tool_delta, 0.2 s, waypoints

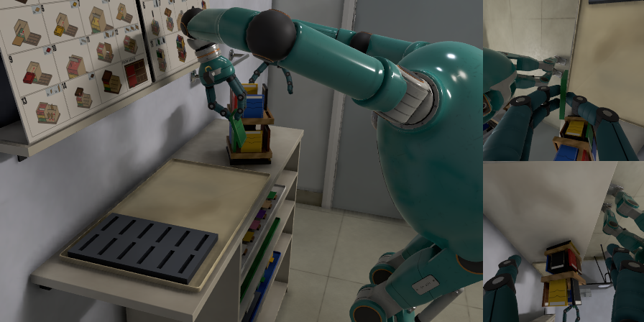R 116 437 1672, -16 82 -54, 95 -1 -30, 126, tips 0 -75 146, 12 74 147, -12 74 147. L -9 373 1150, 40 92 -6, -89 40 22, 3, tips 0 10 145, 12 -10 147, -12 -10 147. Base. Camera 611, 1 40 92, 100 -3 0

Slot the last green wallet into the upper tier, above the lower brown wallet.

R500500500500500500500 L445478482499492494497t500485493i500511495m500511495 B500500500
